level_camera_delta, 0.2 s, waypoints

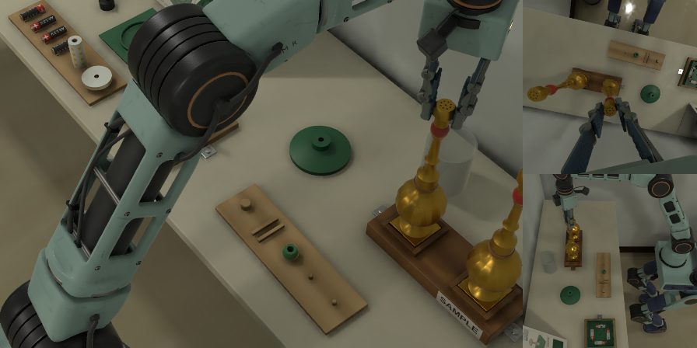R 230 781 716, 0 100 0, -91 0 41, 28. Base. Camera 1087, 0 79 61, 100 0 0

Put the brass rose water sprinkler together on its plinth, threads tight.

R500500500500554500473 B500500500
